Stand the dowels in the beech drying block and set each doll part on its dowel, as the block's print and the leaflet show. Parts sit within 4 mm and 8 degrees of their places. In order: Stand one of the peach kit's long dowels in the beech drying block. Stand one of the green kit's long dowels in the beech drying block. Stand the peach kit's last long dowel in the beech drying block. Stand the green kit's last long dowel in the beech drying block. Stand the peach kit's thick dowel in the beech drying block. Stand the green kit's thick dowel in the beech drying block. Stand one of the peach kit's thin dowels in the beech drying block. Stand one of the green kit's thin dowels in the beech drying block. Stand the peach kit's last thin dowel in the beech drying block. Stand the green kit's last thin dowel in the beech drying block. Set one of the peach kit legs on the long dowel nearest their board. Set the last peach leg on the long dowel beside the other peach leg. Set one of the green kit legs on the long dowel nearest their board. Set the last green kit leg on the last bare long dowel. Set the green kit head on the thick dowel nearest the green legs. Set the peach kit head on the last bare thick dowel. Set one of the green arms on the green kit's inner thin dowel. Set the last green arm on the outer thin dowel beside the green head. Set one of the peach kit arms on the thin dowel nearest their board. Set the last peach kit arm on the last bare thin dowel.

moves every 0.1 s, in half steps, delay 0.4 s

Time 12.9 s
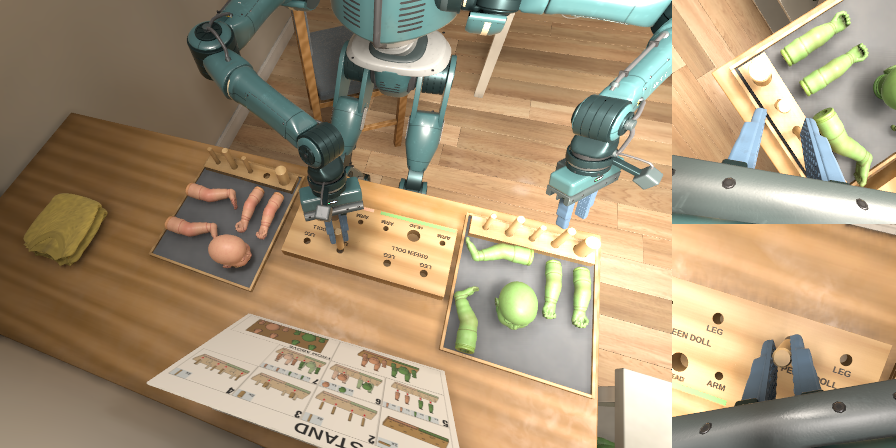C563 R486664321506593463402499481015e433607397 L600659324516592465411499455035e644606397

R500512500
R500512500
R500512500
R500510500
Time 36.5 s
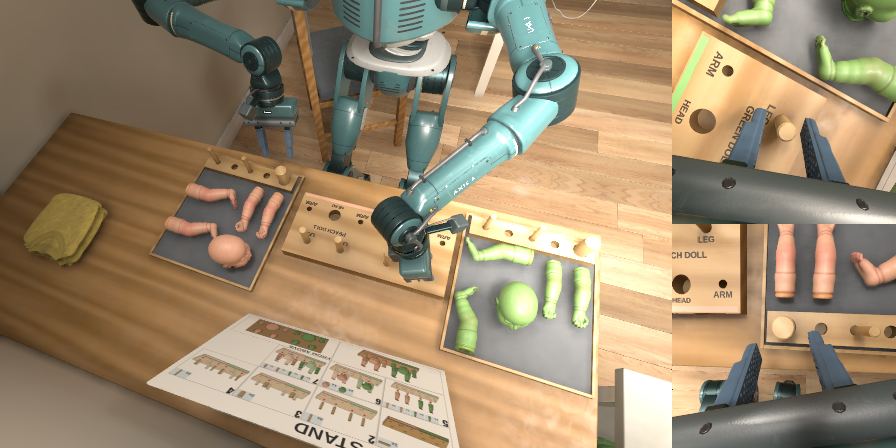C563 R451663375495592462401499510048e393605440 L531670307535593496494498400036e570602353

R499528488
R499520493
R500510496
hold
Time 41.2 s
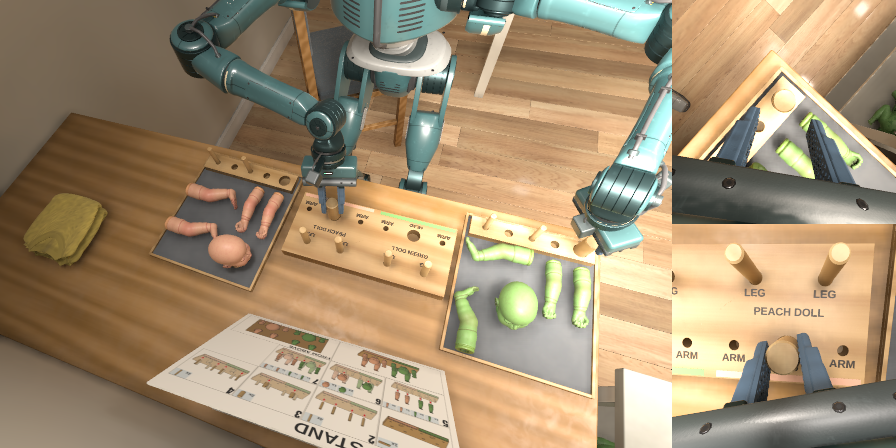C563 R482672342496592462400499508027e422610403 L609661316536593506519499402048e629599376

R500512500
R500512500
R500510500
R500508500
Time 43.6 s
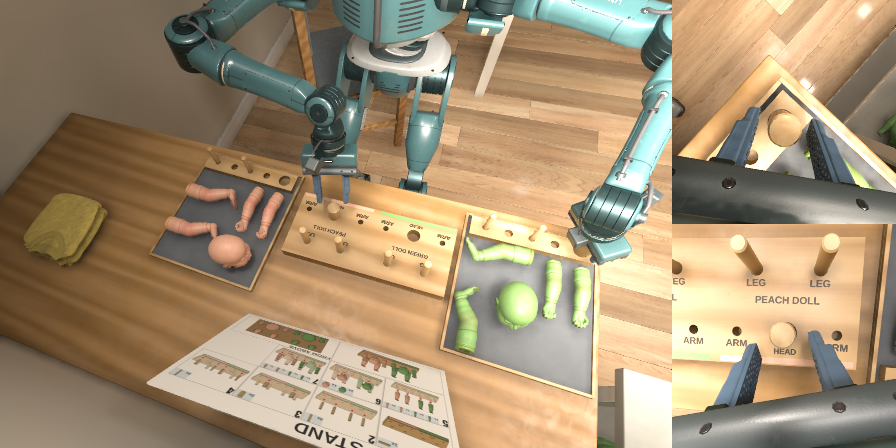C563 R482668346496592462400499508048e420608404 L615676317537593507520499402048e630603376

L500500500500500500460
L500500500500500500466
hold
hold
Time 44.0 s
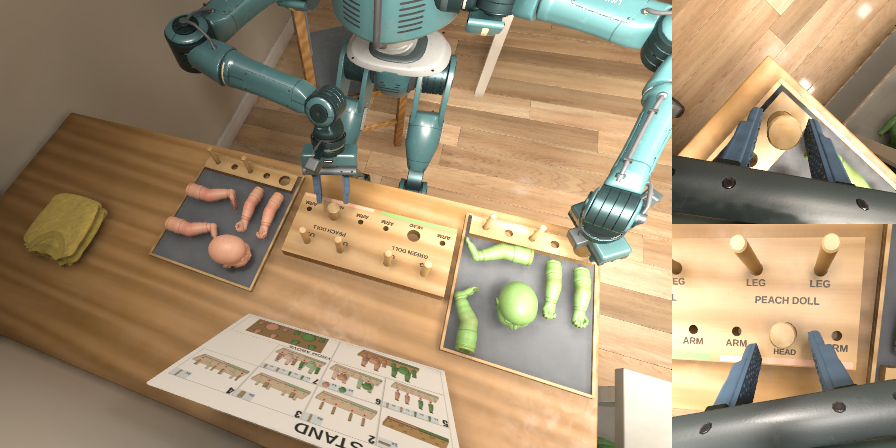C563 R482668346496592462400499508048e420608404 L615677317537593507520499402038e630603376

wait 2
R483496512500502500484 L500484500
R466492526500506500500 L497468501
R450484539500512500500 L488448501500504500500
R440480545500514500500 L477438503500510500500
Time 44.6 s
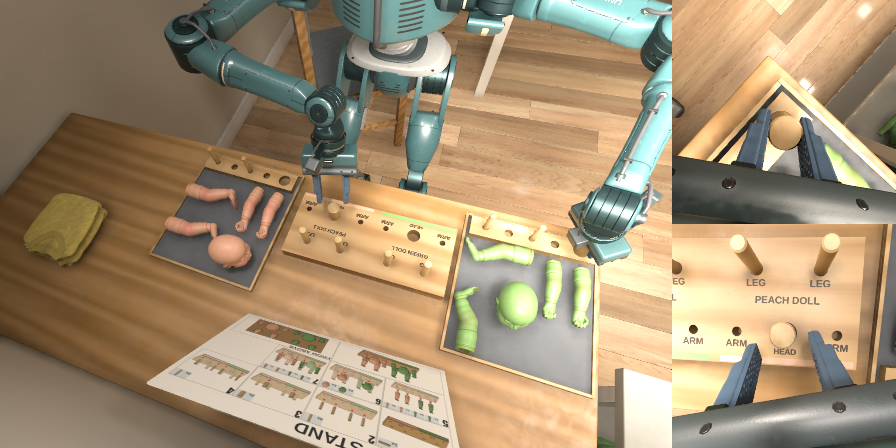C563 R482668346496592462400499508048e420608404 L616677317537593507520499402027e630603376

R432474553500518500500 L454430505500518500500
R430472558500520500500 L435432508500524500500e490472493
R427472559500522500500 L419440509500530500500
R425472558502524501500 L410450510501532498500
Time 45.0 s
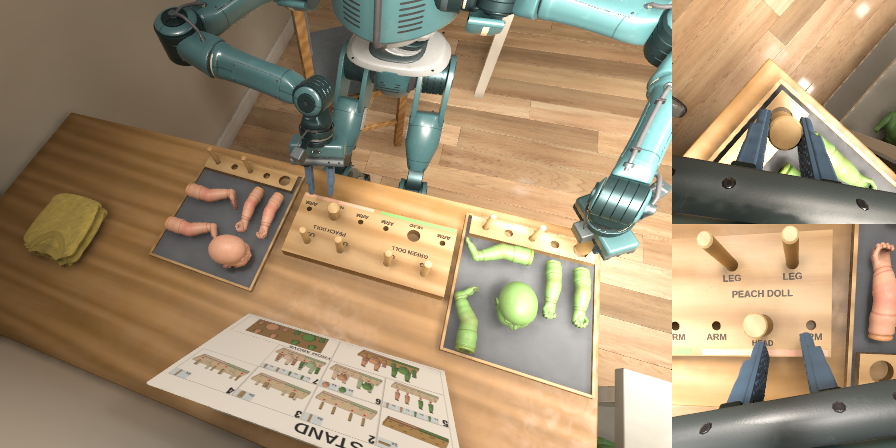C563 R474666353494592462401499514032e414607409 L614669317537593506518499402027e631602377

R425474558502524501500 L405462512501532498500
R425476558502526501500 L402470513502532501500
R423482559502528501500e465490583 L399478514501532503500e457476469
R423488555502526501500e469494583 L398484511500532500500e450474469
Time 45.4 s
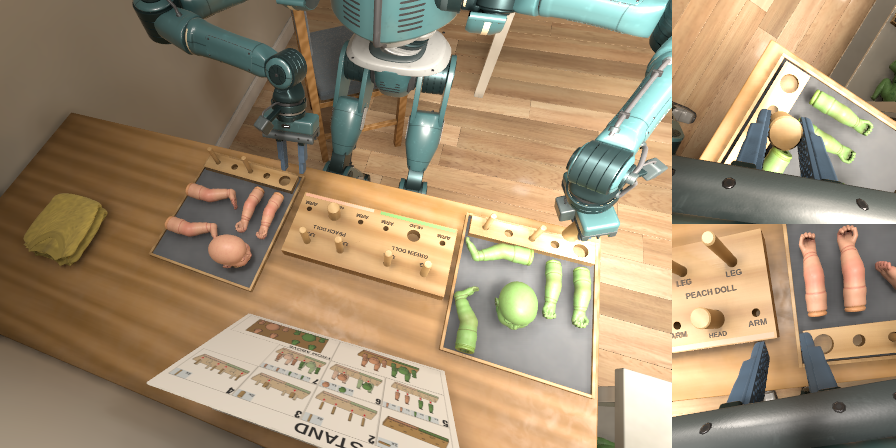C563 R459660365489592463404500529032e402603422 L599655319537593498498498400027e629596376

R427502544500524500500e477506575 L397492510500534500500e448476470
R437518528500522500500e484510559 L396500512501534503500
R457528513502514501500e492516532 L398508513502534501500
R478528501502506501500e498510510 L398516513500534500500
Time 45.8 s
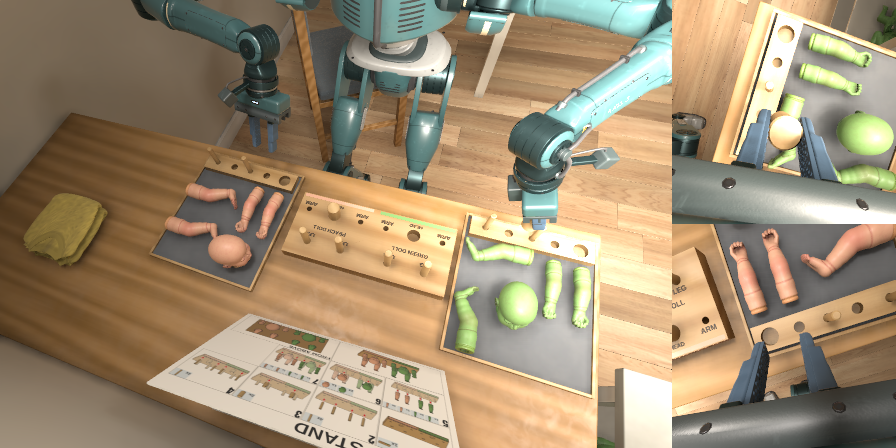C563 R442655378481592466412499547032e393601439 L577649322536593489474499403027e621592370

R491518496e500504500 L400524512499532502500
R496506498 L403534511499532502500
L412546511499530502500
L425556510500528500500
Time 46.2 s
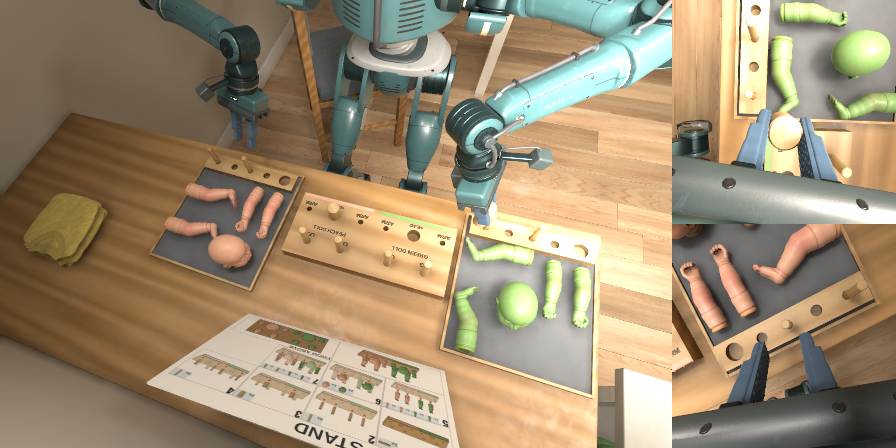C563 R431659384477592469419499558032e390604452 L555649324532593481450499413027e608588363

L445556506500522500500
L465552504499514502500
L486540502
L497528501
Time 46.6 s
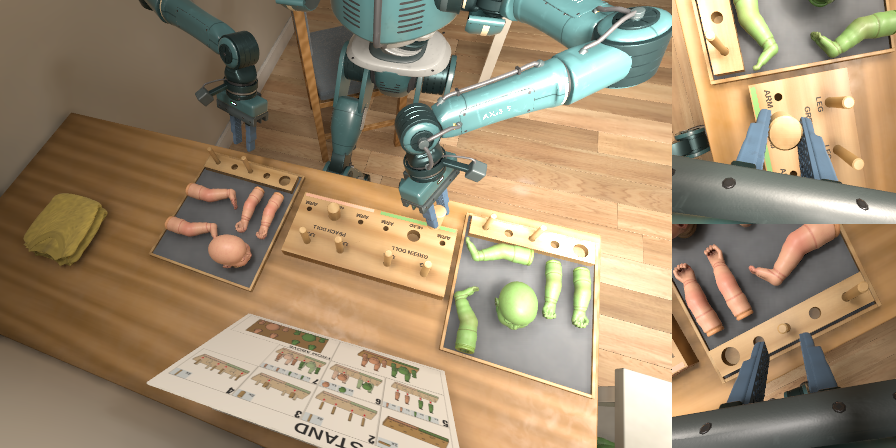C563 R430661383477592470419499558032e389604452 L536656327527593474433499425027e593590357

hold
L500504500
hold
hold
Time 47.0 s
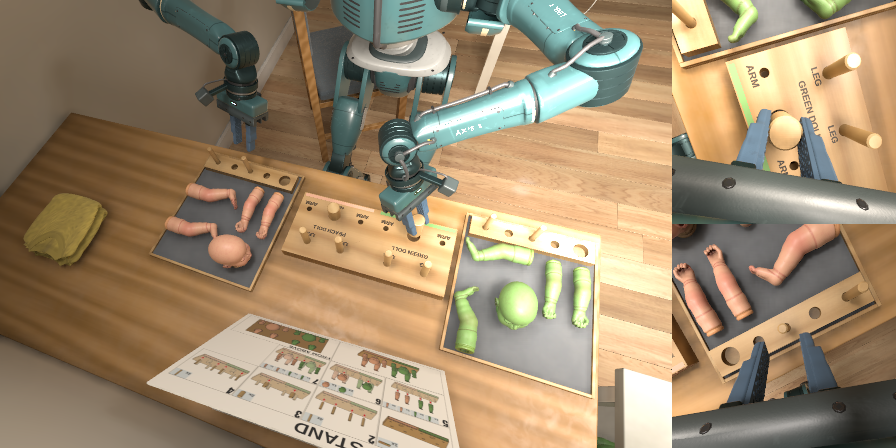C563 R430661383477592470419499558032e389604452 L528668328524593471425498433027e586595355

hold
L500504500
L502508501
L502512501503500499500e494498499
L500512500e494496499
L500510500e498504499
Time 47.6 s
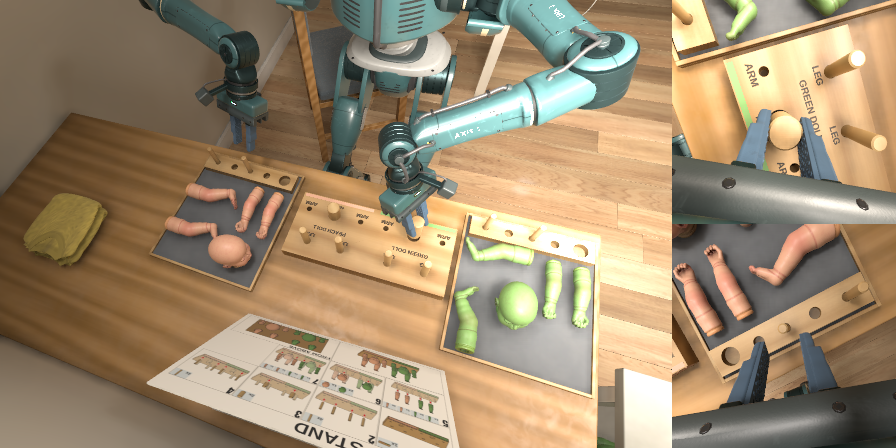C563 R430661383477592470419499558032e389604452 L528669328524593471425498433027e586596354

L500510500
L500510500
L500510500
L500512500
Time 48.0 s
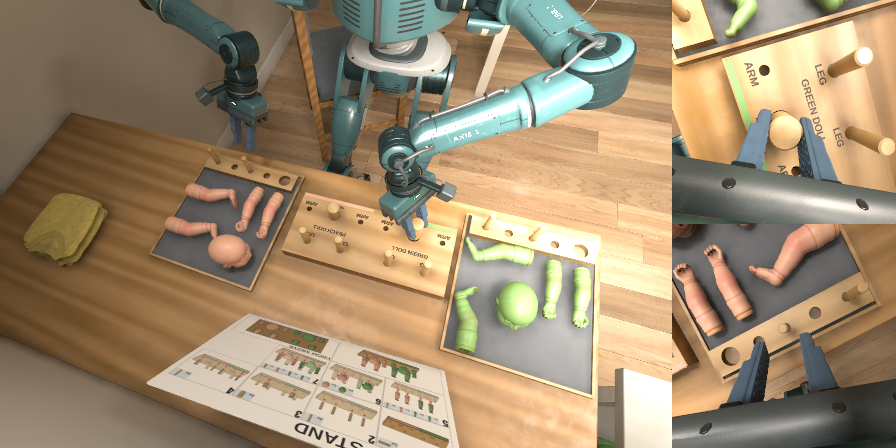C563 R430661383477592470419499558032e389604452 L528671328524593472426499433027e585596354

L500512500
L500512500
L500512500
L500512500
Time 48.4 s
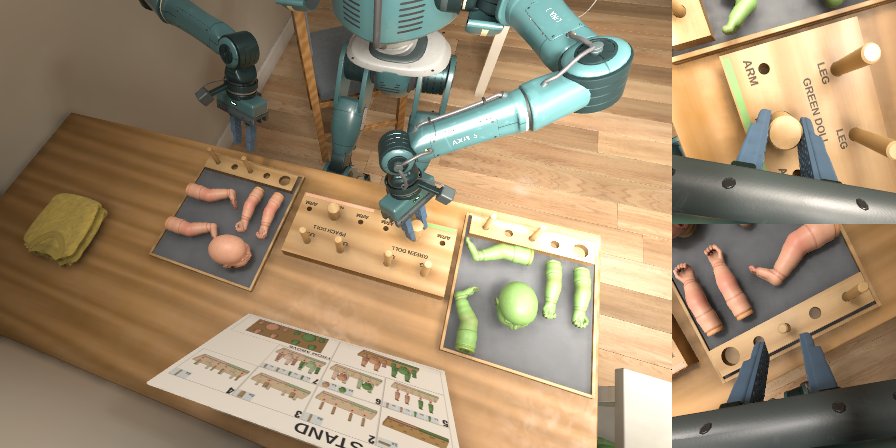C563 R430661383477592470419499558032e389604452 L528673328524593472425499433027e585598354

L500510500
L500506500
hold
hold
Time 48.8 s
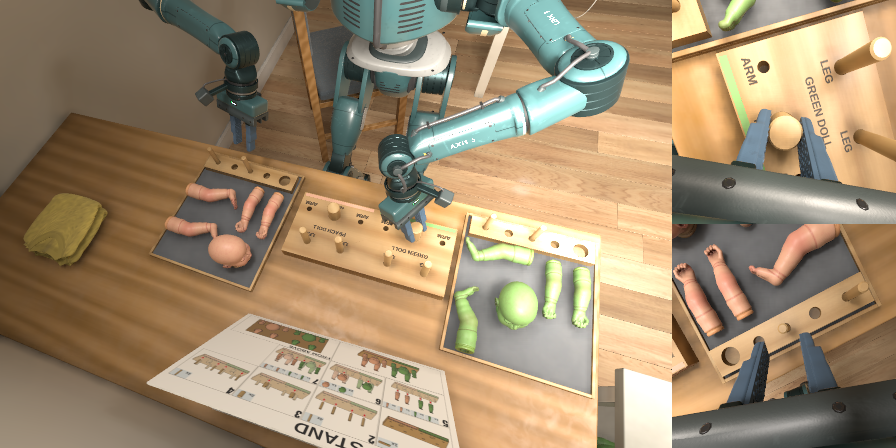C563 R430661383477592470419499558032e389604452 L528676328524593472425499433027e585599354

L500500500500500500521
hold
hold
hold
hold
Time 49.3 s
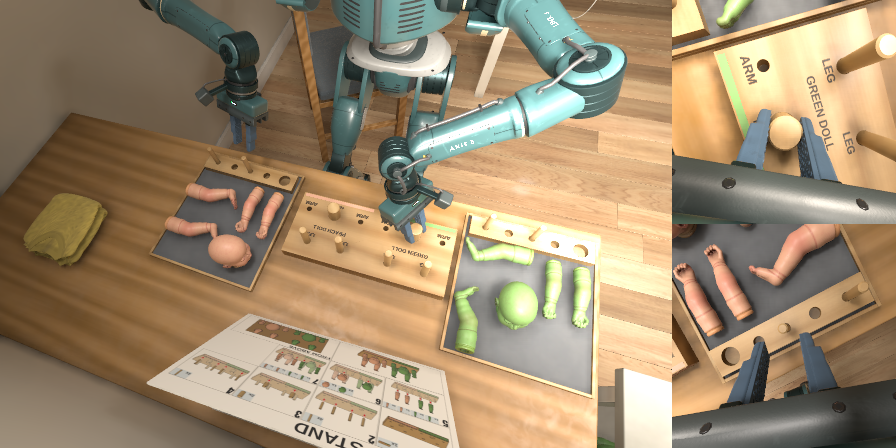C563 R430661383477592470419499558032e389604452 L528677328524593472426499433027e585600354

R497510497 L496484505
R495522491 L491466509
R492536488 L488454512
R491544487 L488456512
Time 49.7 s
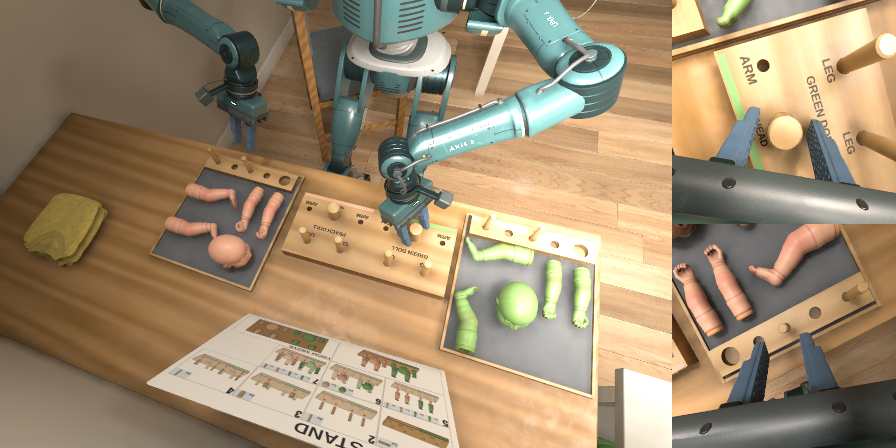C563 R430661383477592470419499558032e389604452 L528677328524593472426499433048e585600354

R489542486 L491472509
R492536488
R494528489 L500498500
R496520494
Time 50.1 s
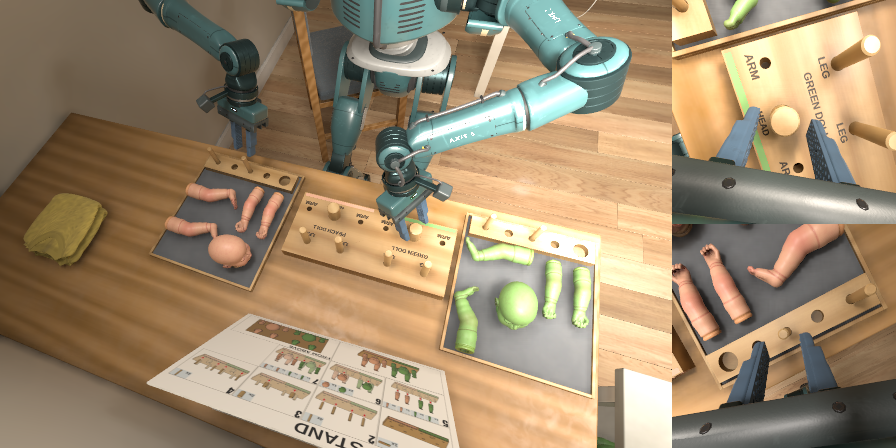C563 R429665382477593470419499558032e390606451 L527671329524593472425499433048e584597354

R497512497 L500500500
hold
hold
hold
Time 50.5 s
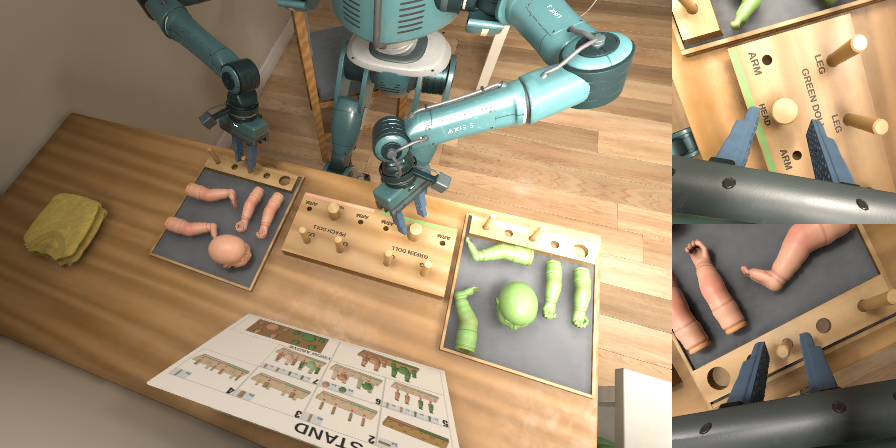C563 R427673379477593470419499558032e390609450 L525668330524593472426499433048e584596354

R499498502500500500468
hold
R500500500
hold
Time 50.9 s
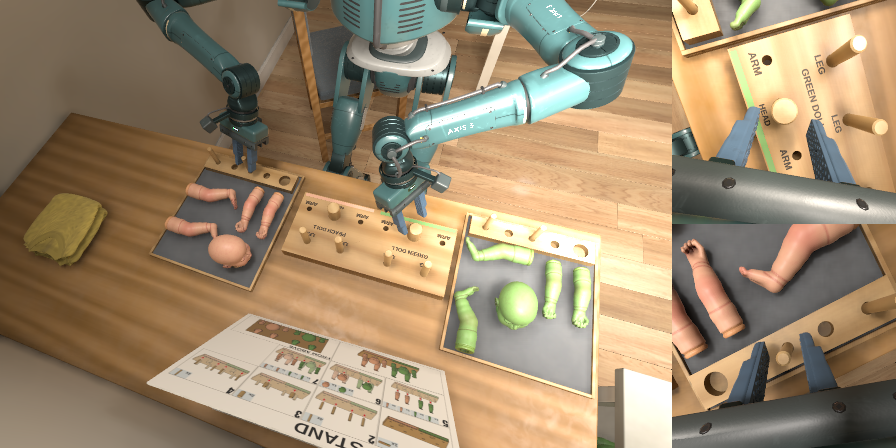C563 R427675378477592470419499558032e390609449 L525668330524593472426499433048e584596354

hold
hold
hold
hold
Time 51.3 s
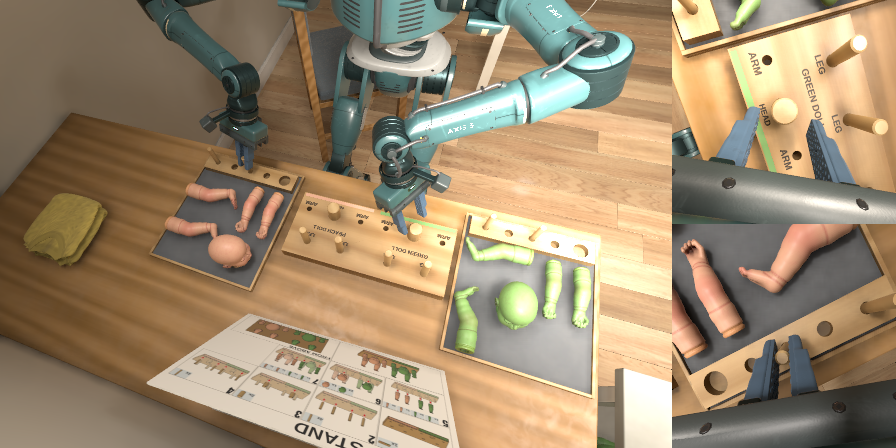C563 R426674379477592470419499558011e390609450 L525668330524593472426499433048e584596354

R500486500 L516494503500498500484e514488504
R503468499 L537486506500496500500
R512450492 L555476509500492500500
R524444480 L565472512500488500500
R545446463 L573466513500486500500
R564454450500498500500 L579464514500484500500
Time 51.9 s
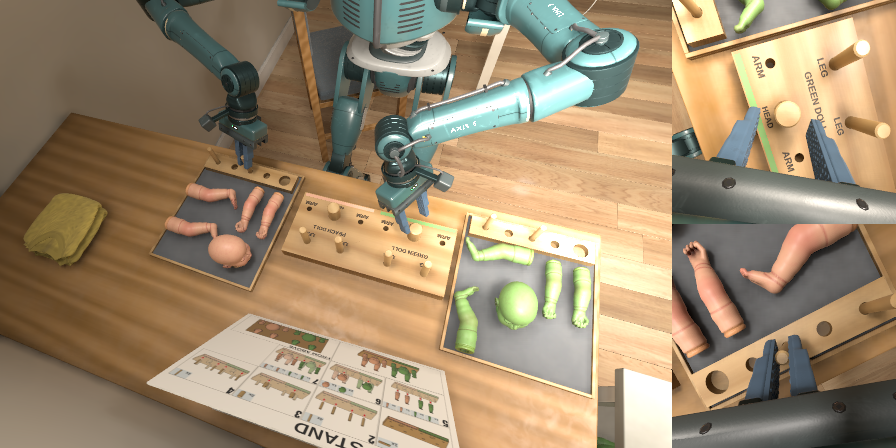C563 R426674379477593470419499558011e390609450 L527667331524593472426499433047e585595354

R576464442e540474406 L582466513500482500500e573486533
R580476440 L582474513501482498500e568490535
R583488439498498499500 L575490508501484498500
R581498438 L565508503500486500500
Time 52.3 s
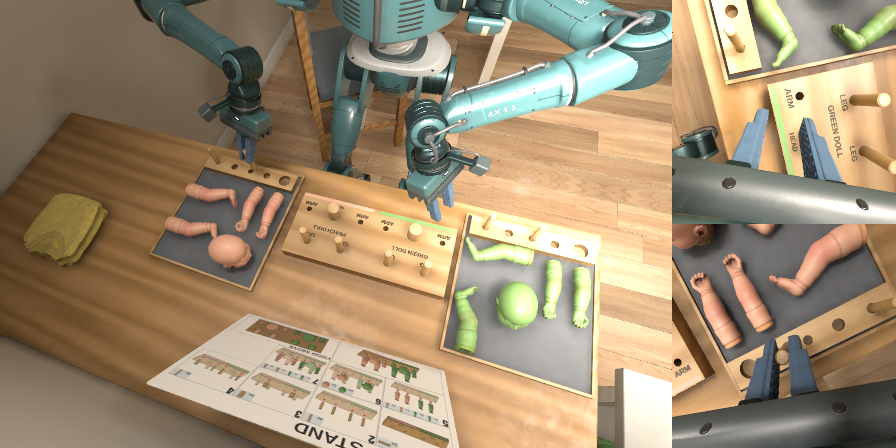C563 R434661373477593470419499558011e392605443 L543660334527593474432499426032e598592358

R578510439 L545520498
R571520444500498500500 L524526495501496498500
R556532459 L509518495
R536540474498498499500
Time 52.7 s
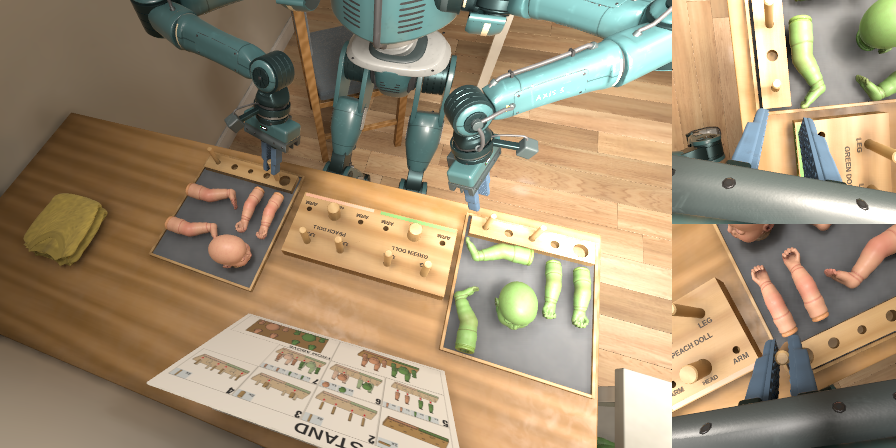C563 R451657360478592469418499557011e402601423 L560656336530593478442499418032e613591365

R517534488
R504526495
hold
hold
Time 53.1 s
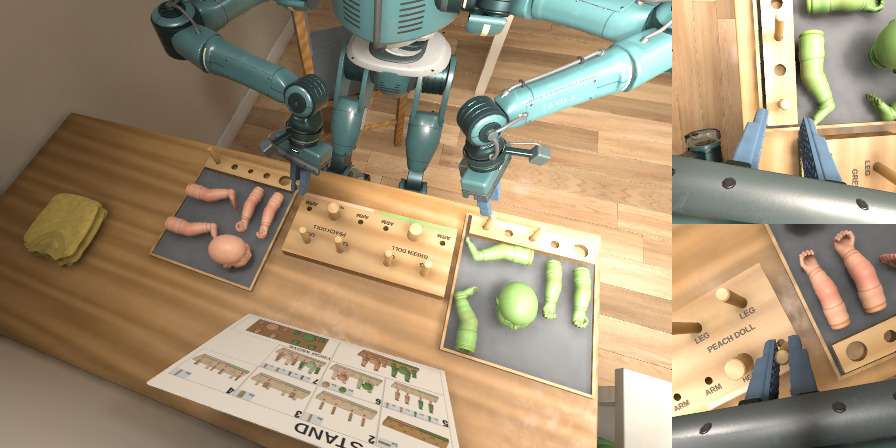C563 R465662349478593469417499556011e415603408 L564660335531593479445499417032e618594368

R499500502
hold
hold
R500506500
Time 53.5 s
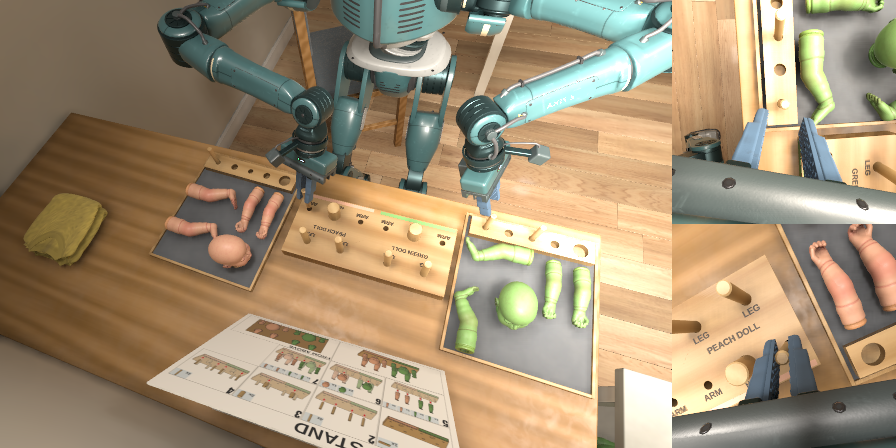C563 R466666348478592468417499556011e417606406 L564660335531593479445499417032e618594368

R498510499502500501500
R498512499
R500512500
R500512500
R500510500
R500510500
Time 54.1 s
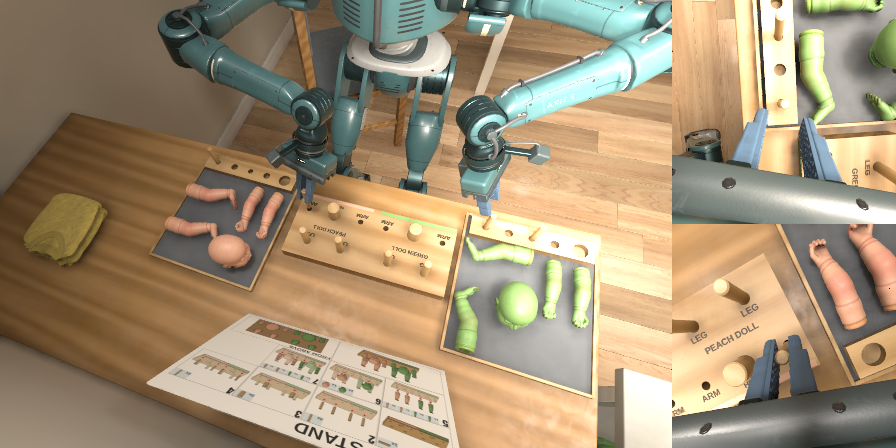C563 R466667348478592469417499556011e417607406 L564660335531593479445499417032e618594368

R502512501501500498500
R500514500
R500512500
R500512500502500501500
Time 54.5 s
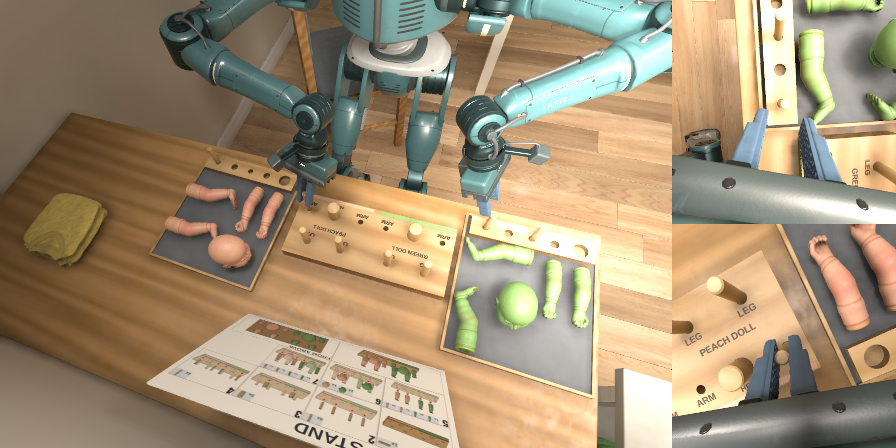C563 R466670348478592469417499556011e417608406 L564660335531593479445499417032e618594368

R500512500
R502512501
R501508503
R499506502
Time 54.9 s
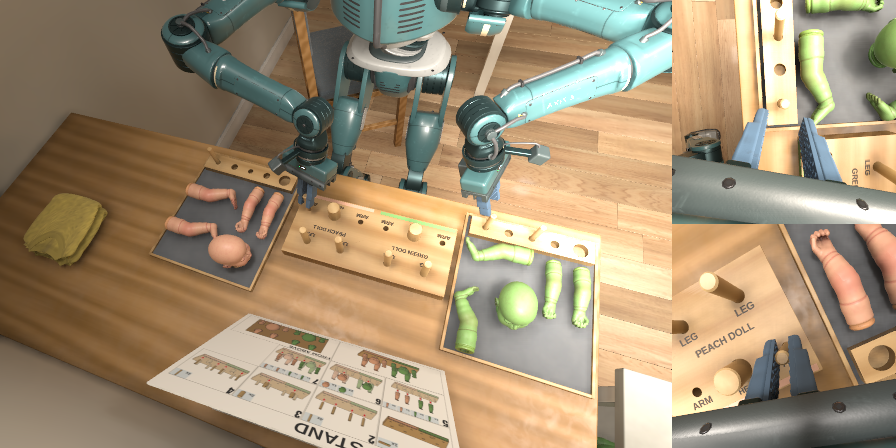C563 R466673348479593469417499556011e417609406 L564660335531593479445499417032e618594368

hold
R500502500503500499500
hold
R501500503
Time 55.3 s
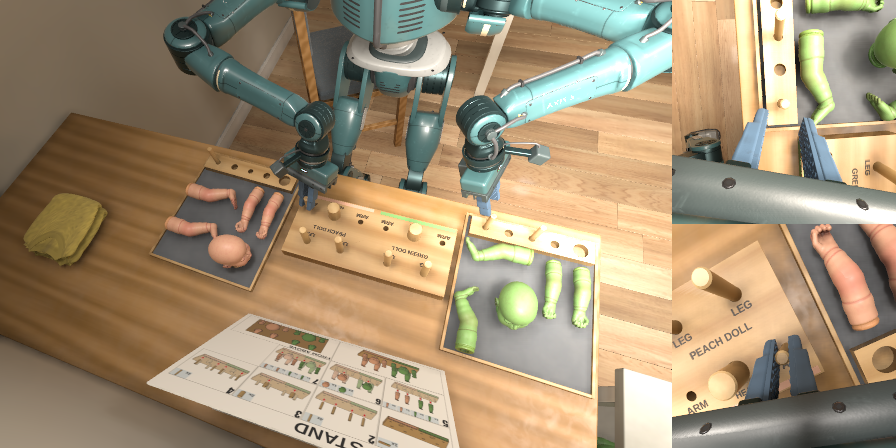C563 R466675348478593470417499556011e418610406 L564660335531593479445499417032e618594368

hold
hold
R502500501500500500521
hold
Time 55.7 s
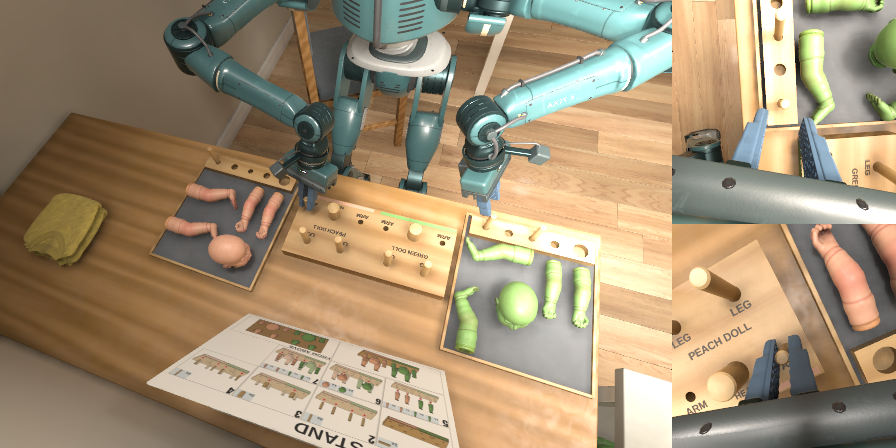C563 R466675348478593470417499556011e418611406 L564660335531593479445499417032e618594368

hold
hold
hold
hold
